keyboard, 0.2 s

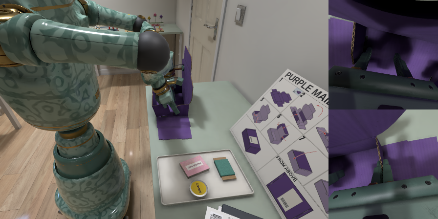R 50 471 656, 48 88 2, 6 0 -100, 3. L 41 489 817, 19 98 1, 4 0 -100, 56. Base. Camera 505, -1 58 82, 100 1 0

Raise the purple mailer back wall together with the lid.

R> f1
